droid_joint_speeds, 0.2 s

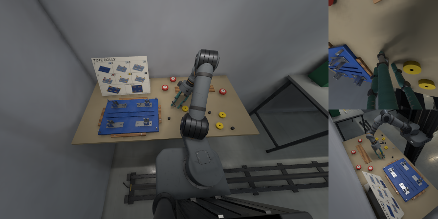R joints -7 24 48 97 7 70 -79, 535 42 27, -22 46 -86, 36 -78 -51, 53. Torso joints 730. Base. Camera 11 164 733, 56 -4 -83, -6 -100 0

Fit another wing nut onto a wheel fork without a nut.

[-0.42, 0.20, -0.44, 0.53, -0.06, -0.89, 0.67, 0.59, 0.000, 0.000, 0.000, 0.00]
